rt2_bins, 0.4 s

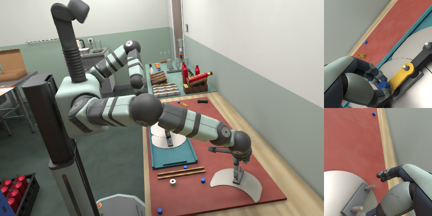R 575 -426 871, 0 0 -100, 74 67 0, 81, tips 13 -10 103, 20 87 105, 6 89 105, -8 34 56. L 423 16 874, 4 -5 -100, -98 17 -4, 8, tips 13 -29 104, 20 -50 105, 5 -49 105, -8 -36 46. Base. Camera 181 -954 1434, 21 88 -43, 96 -28 -10

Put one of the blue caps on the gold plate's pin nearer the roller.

0 128 128 128 128 128 128 0 128 128 128 128 128 128 128 128 128 128 128 128 128 128 126 128 128 128 255 127 131 129 128 127 129 128 126 128 128 128 128 128 128 128
